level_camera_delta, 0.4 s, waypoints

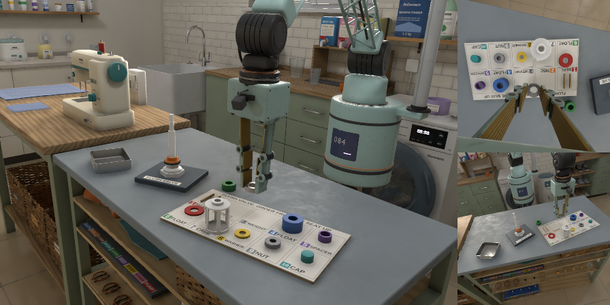R 70 378 875, 0 100 2, -70 -1 72, 36. Camera 477, 1 33 94, 100 -3 0

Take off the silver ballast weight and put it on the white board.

R524558476499500500491
